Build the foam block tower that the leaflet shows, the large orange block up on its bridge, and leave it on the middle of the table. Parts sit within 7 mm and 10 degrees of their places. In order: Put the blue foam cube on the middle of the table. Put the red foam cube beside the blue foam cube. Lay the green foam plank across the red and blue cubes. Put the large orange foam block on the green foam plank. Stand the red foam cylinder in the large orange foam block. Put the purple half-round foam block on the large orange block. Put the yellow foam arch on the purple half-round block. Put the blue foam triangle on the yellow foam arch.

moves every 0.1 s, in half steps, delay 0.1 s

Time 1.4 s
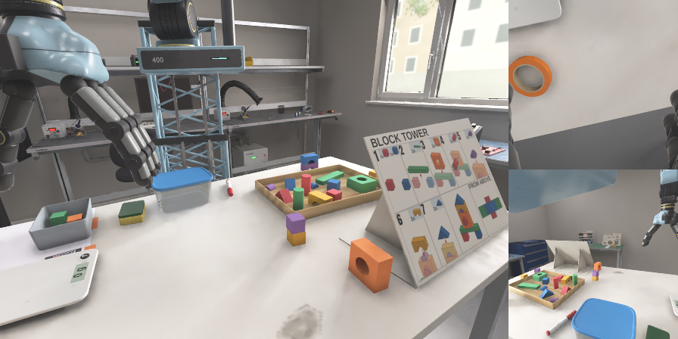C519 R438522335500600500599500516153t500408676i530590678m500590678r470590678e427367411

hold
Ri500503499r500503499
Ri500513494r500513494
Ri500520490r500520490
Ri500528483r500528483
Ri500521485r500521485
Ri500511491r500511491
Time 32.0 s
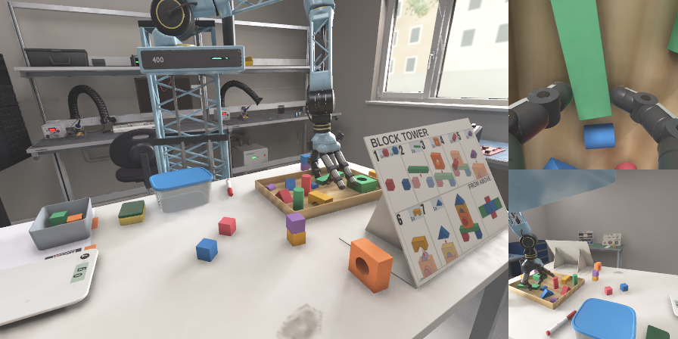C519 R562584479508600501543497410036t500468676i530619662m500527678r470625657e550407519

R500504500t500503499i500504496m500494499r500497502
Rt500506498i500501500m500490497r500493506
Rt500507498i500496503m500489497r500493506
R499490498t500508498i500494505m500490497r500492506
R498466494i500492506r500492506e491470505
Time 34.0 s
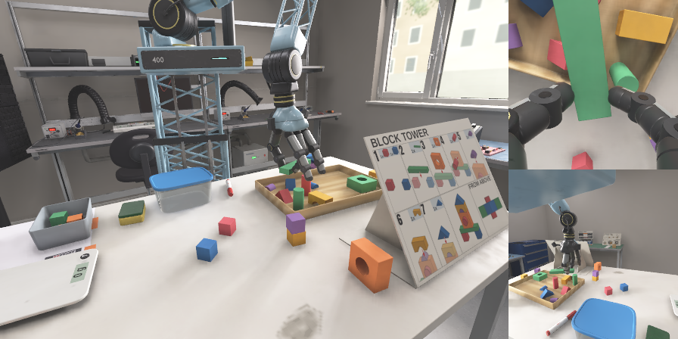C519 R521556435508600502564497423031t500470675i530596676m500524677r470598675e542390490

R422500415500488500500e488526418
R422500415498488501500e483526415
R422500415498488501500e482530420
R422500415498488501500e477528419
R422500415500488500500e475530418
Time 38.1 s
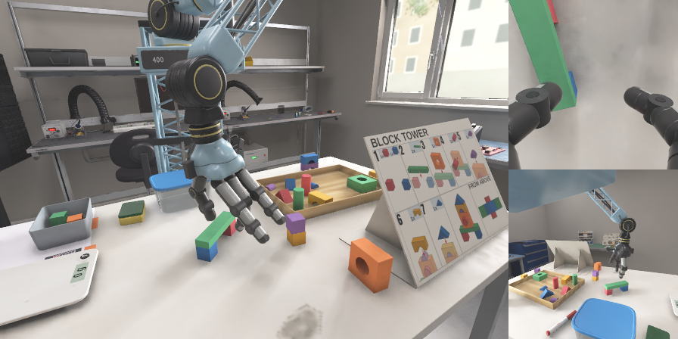C519 R485564374511599507577496437068t500454676i530623658m500545678r470623659e526414437

R613496468505526494500e517508520
R615500467505526494500e516512518
R615500467505526494500e515516514
R613500468505526494500e512516511
R613500468505526494500e512520511
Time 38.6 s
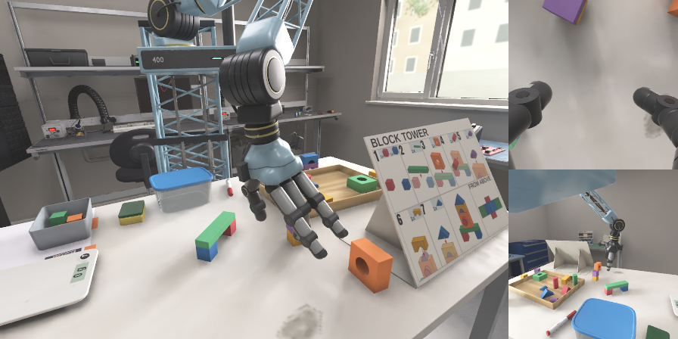C519 R511563366515598508562497422081t500447676i530623659m500551678r470623659e530417441

R612500468505526494500e508522506
R613500468504526493500e507526502
R610498469504524493500e504524499
R598500472505522494500e504528499
R583500477505520494500e501524498
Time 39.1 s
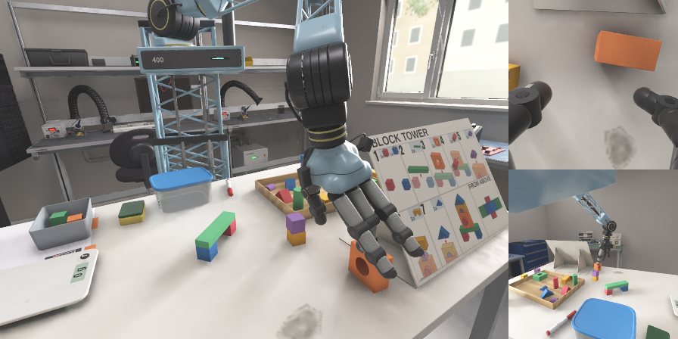C519 R539563358521597509544499410082t500446676i530623659m500551678r470623659e532423442

R564500483503516495500e501520498
R538500488501510496500
R517500495
hold
hold
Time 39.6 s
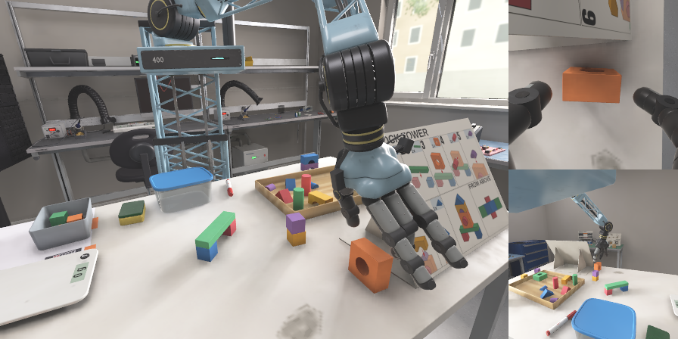C519 R551564355524597509535500406082t500446676i530623659m500551678r470623659e532428442

R498498499500500500500
hold
hold
R500524500
R500546500
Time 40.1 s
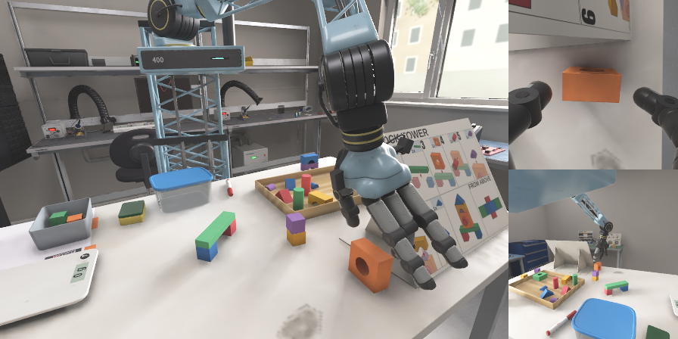C519 R551564355524597509535500406082t500446676i530623659m500551678r470623659e532428442

R498556501e497542490
R498544501t500502500m500498500r500502498e498534492
R499528502t500505500m500495500e499522498
R501514502
Rt500505500m500495500
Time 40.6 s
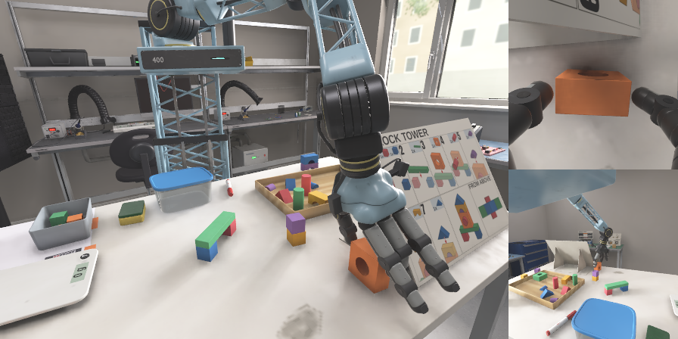C519 R550574355524597509535500406076t500449676i530623659m500548678r470622660e531435440

Rt500505500m500495500
Rt500505500
Rt500503500i500501499m500496500
Rt500505500i500498501m500491499r500499500
Rt500508499i500494505m500487498r500495504
Ri500492507r500493506
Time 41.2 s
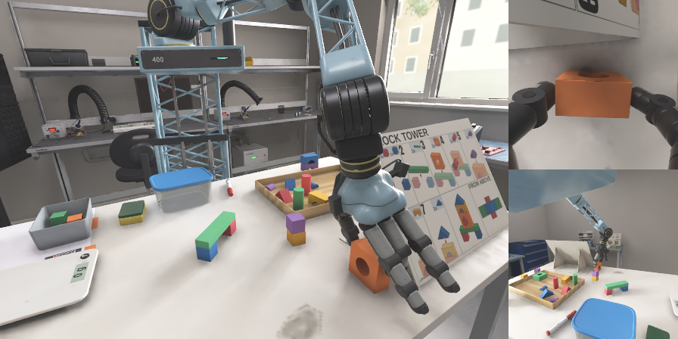C519 R551574355524597509535500406067t500453676i530621660m500543678r470621661e532436440

R496486501t500509499i500493505m500488498r500494505
R492464502i500495504r500495503
R476442509500504500500i500495503r500496503
R452430521500510500500i500494504m500487498r500498501e509432522
R430428530501518502500
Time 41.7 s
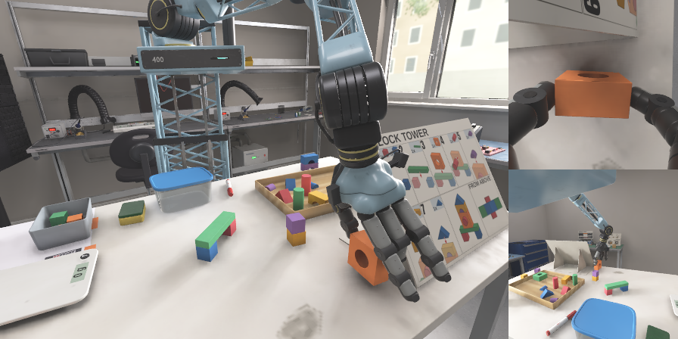C519 R548567356524597508533500406065t500454676i530609669m500543678r470607671e532426442

R415436536501524502500i500495503
R407448539501526502500r500497502e499426523
R400460541501528504500r500495503e495438518
R398470544503528503500i500498501m500488498e493450512
R397480546502526501500e489456503
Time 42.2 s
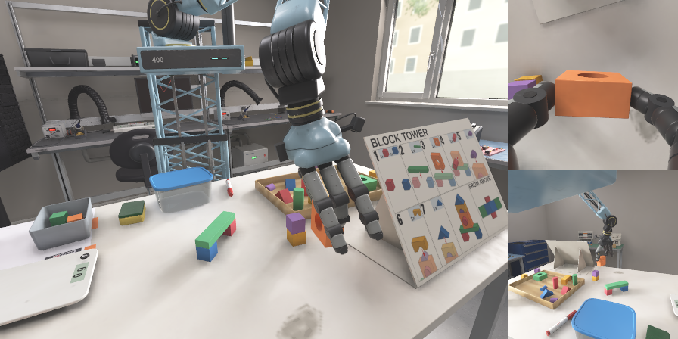C519 R528554364525597503515499401065t500454676i530603673m500543678r470606672e532411447

R394490545501526502500e486466496
R394498545501526502500i500498501r500498501e485474492
R394502545501526502500e486482488
R394506545502528501500e484488482
R394508545502528499500i500498501r500498501e482494476
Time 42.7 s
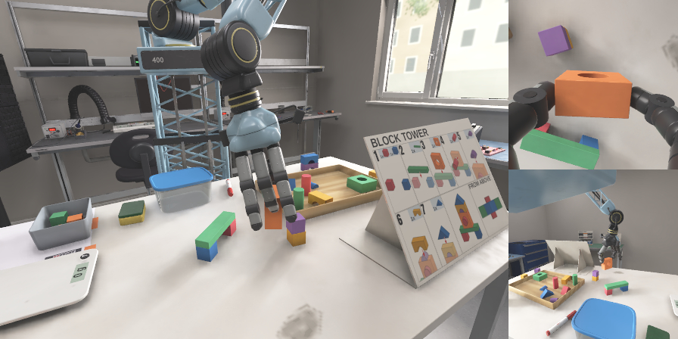C519 R503551376525597497492499400065t500454676i530601674m500543678r470602674e529402446

R396510544502526499500e479500471
R402514542500524500500e480506468
R415516536500522500500e479512467
R433520529500518500500e485518471
R456524520502512499500e491524476
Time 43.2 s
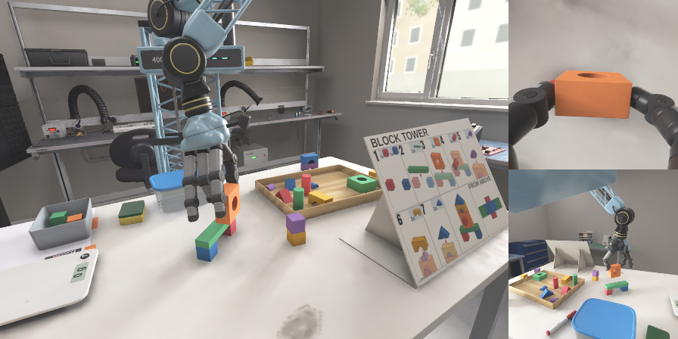C519 R476555387524597491468499405065t500454676i530600675m500543678r470600674e523403438

R476520511
R489512505501502502500
hold
hold
hold
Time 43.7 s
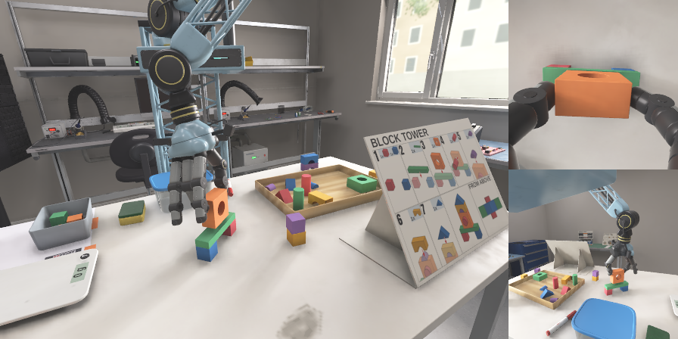C519 R472558389523597491464500407065t500454676i530599675m500543678r470600674e523406436

R500506500
R501514502
R501516502
R501512502t500507499i500499500m500491499r500499500
R500508500t500502500m500497500
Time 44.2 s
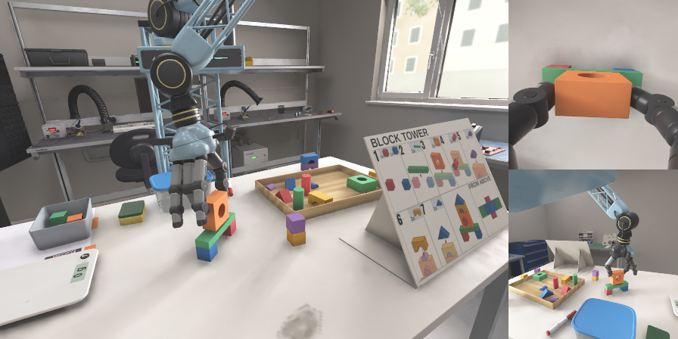C519 R472560389523597491464500407065t500454676i530599675m500543678r470600674e523408435

Rt500499500i500501500m500501500r500501500
R500502500i500501500r500501500
Rt500499500
Rt500499500m500501500
Rt500496500m500503500
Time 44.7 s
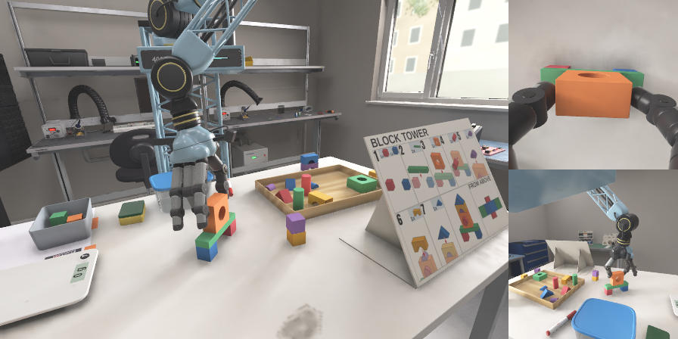C519 R472561389523597491464500407069t500453676i530600675m500545678r470600674e523408435

Rt500492500i500508495m500507500r500508495
Rt500494500i500514491r500513492
R500500500i500515491r500518488
Ri500515490
R500484500i500512491r500509493
